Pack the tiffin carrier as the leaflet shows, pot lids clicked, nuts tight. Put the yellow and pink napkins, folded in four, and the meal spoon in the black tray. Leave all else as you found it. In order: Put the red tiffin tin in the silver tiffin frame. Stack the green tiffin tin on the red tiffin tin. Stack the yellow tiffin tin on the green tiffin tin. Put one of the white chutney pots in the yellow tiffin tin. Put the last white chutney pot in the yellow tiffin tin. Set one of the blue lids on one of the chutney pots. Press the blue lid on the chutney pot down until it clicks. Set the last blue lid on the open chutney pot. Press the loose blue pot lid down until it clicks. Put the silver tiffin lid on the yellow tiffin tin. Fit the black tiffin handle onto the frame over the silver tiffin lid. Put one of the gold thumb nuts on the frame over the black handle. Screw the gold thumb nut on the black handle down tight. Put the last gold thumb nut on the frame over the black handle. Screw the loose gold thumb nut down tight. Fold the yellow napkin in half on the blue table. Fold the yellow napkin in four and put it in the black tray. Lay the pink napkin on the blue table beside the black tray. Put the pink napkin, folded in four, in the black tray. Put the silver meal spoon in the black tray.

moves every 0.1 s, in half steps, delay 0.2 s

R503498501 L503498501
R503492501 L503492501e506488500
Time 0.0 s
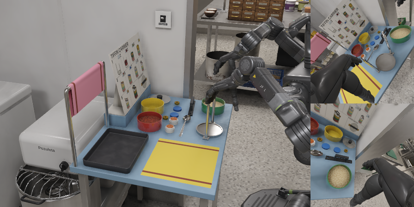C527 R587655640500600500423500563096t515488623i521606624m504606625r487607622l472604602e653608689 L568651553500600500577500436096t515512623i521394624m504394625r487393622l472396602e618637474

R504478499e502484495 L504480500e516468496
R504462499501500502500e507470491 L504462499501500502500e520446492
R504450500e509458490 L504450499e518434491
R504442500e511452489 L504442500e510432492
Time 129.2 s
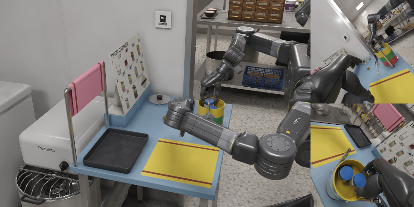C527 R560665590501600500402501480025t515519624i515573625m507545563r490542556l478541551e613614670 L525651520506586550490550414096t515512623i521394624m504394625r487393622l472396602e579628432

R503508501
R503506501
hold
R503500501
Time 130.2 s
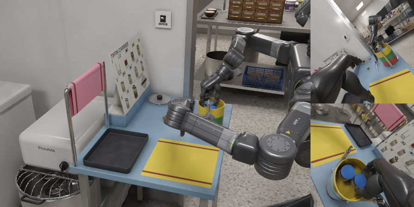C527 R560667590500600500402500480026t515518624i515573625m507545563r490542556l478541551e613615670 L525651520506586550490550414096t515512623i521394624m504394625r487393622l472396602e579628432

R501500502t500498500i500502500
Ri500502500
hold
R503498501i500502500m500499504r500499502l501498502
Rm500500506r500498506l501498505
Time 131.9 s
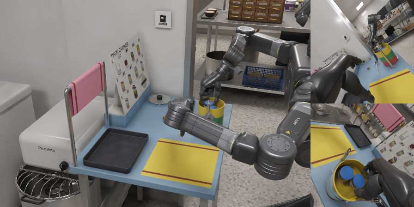C527 R560664590500600500402500480031t515515624i515578625m507544574r491540566l479539559e613614670 L525651520506586550490550414096t515512623i521394624m504394625r487393622l472396602e579628432

R501494502
R501496502501500502500
hold
hold
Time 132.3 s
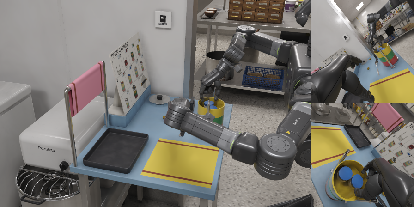C527 R560663590500600500402500480031t515515624i515578625m507544574r491540566l479539559e613613670 L525651520506586550490550414096t515512623i521394624m504394625r487393622l472396602e579628432

hold
Rt500505500i500495500
hold
Rt500505500i500495500
Rt500504500i500495500
Rt500504500
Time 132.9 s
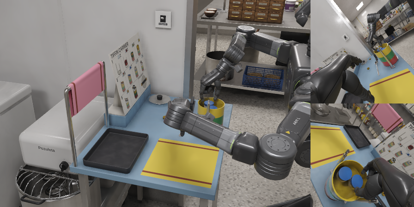C527 R560663590500600500402500480025t515519624i515573625m507544574r491540566l479539559e613613670 L525651520506586550490550414096t515512623i521394624m504394625r487393622l472396602e579628432

Rt500504500i500495500
Rt500504500i500495500
Rt500504500i500495500
Rt500504500i500495500
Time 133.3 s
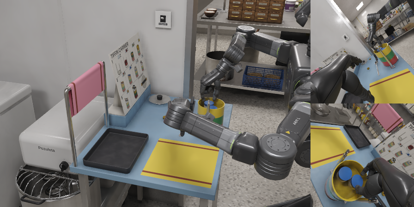C527 R560663590500600500402500480018t515523624i515568625m507544574r491540566l479539559e613613670 L525651520506586550490550414096t515512623i521394624m504394625r487393622l472396602e579628432

Rt500504500i501495500
Rt500504500i501495500
Rt500504500i501495500
Rt500504500i500495500
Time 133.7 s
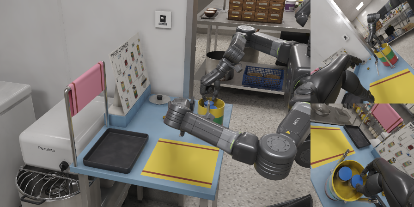C527 R560663590500600500402500480010t515528624i516562625m507544574r491540566l479539559e613613670 L525651520506586550490550414096t515512623i521394624m504394625r487393622l472396602e579628432

Rt500504500i500495500
Rt499504500i500495500
Rt500504500i501495500
Rt500505500i501495500
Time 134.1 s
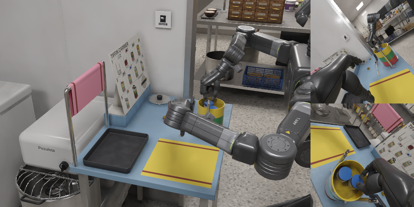C527 R560663590500600500402500480003t515532624i516556626m507544574r491540566l479539559e613613670 L525651520506586550490550414096t515512623i521394624m504394625r487393622l472396602e579628432

Rt500505500
Rt500505500
Rt500505500
Ri500498500
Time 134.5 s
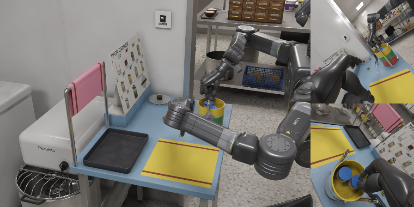C527 R560663590500600500402500480000t515538624i517552626m507544574r491540566l479539559e613613670 L525651520506586550490550414096t515512623i521394624m504394625r487393622l472396602e579628432

Rt500506498i501493498
Rt500505498i500494498m500500497r499500498l500501498
Ri501494498r500500497
Rm500500497r500500497l501500497
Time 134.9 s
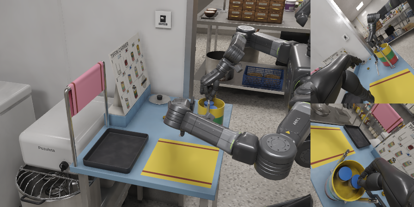C527 R560663590500600500402500480000t515540625i517551626m507544573r490540565l479539559e613613670 L525651520506586550490550414096t515512623i521394624m504394625r487393622l472396602e579628432

Rm500500497r500500497l501500498
R503502501r500501498
R503504501t501504499i501496499l500501499
R503506501
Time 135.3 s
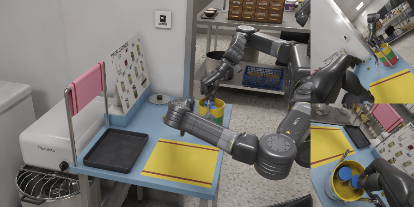C527 R560663590500600500402500480000t515540624i517551625m507544569r490540562l479540556e613613670 L525651520506586550490550414096t515512623i521394624m504394625r487393622l472396602e579628432

R503506501
R503506501t500504498
R503506501
R503508501t501507497i501493497
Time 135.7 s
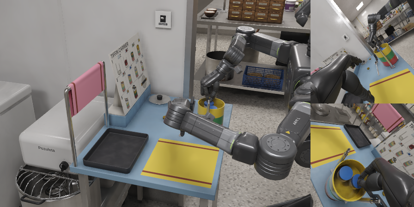C527 R560664590500600500402500480000t515540624i518551626m507544569r490541561l479540555e613614670 L525651520506586550490550414096t515512623i521394624m504394625r487393622l472396602e579628432

R503510501t502515494i502485493m500500499r499500499l500500499
R503512503t502521491i503479490m500500497r499501498l500500498
R501514504r500500497
R501516504t503521492m500500497r500501497l500501498
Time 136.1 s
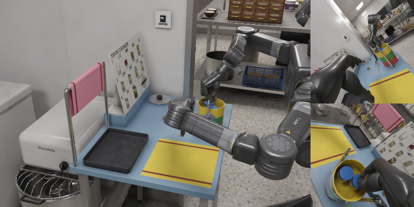C527 R560665590499600500402499480000t514540624i517549625m507544568r490541560l478541554e613614670 L526650520505586550490550414096t515512623i521394624m504394625r487393622l472396602e579628432

R501518504m500500497l500501498
R501520504r500501498
Rm500501498r500501498
R500522504l500500499
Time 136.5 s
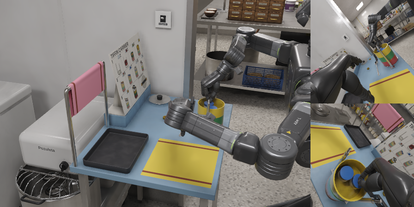C527 R560665590499600500402499480000t514541624i517549625m507544564r490542557l478542552e613615670 L526650520505586550490550414096t515512623i521394624m504394625r487393622l472396602e579628432

R500524504
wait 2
R500520504
R500518504
R501512504
R501508504
R501502504
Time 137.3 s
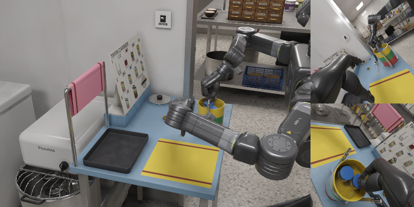C527 R560665590499600500402499480000t514541624i517549625m507545563r490543556l478541551e613615670 L526650520505586550490550414096t515512623i521394624m504394625r487393622l472396602e579628432

R501498504
R501494504i504480490
R501490504
R501490502
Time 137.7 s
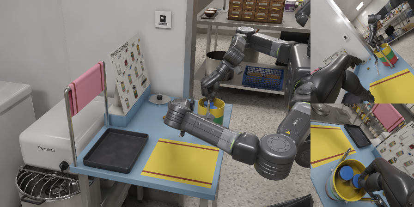C527 R560665590500600500402500480000t513541624i517549625m507545563r490543556l478541551e613614670 L525651520506586550490550414096t515512623i521394624m504394625r487393622l472396602e579628432

R503492501
hold
hold
hold
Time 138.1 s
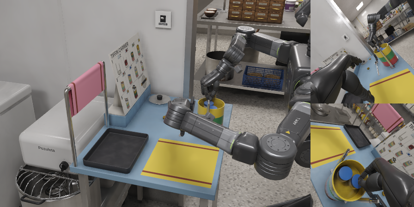C527 R560663590500600500402500480000t513541624i517549625m507545563r490543556l478541551e613614670 L525650520506586550490550414096t515512623i521394624m504394625r487393622l472396602e579628432

Rt503516493i503485493m500500501r500500501l500500501
Rt502499498i500503499m500499505r500499504l501498502
Rt502479500i499524501m500499509r500498508l501499504
Rt501472501i498530501m499501507r500499506l501499505
Rt500476501m500500502l500499504
Rt500488500m500500502r500500502l500500502
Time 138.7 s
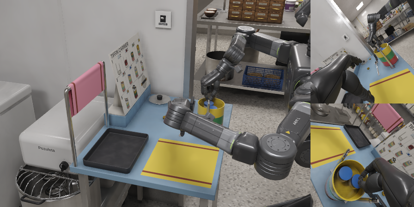C527 R560663590500600500402500480006t515531623i516562625m507544569r490541561l478540554e613614670 L525651520506586550490550414096t515512623i521394624m504394625r487393622l472396602e579628432

Rt500497500m500499503r500500502l500500502
hold
Rr500499501l500500502
Ri500499500m500500501r500499501
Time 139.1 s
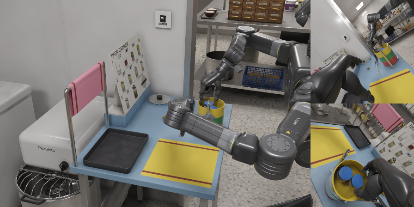C527 R560663590500600500402500480033t515514624i515580626m506544573r490541565l478540558e613614670 L525651520506586550490550414096t515512623i521394624m504394625r487393622l472396602e579628432

Rl501500501
hold
Rt500501500l501499501
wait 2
R503500501
R503504501
R503506501
R503508501
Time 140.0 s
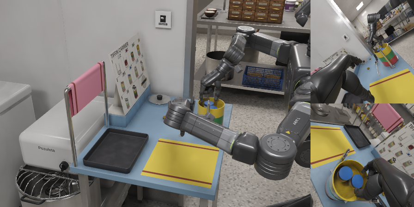C527 R560664590500600500402500480032t515515624i515579626m506544574r490540566l479539560e613614670 L525651520506586550490550414096t515512623i521394624m504394625r487393622l472396602e579628432

R503508501
R503508501
R503508501
R503506501
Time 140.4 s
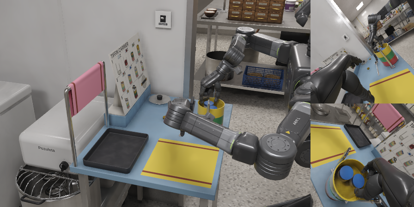C527 R560665590500600500402500480032t515515624i515579626m506544574r490540566l479539560e613615670 L525651520506586550490550414096t515512623i521394624m504394625r487393622l472396602e579628432

R503504501
R503502501
hold
hold
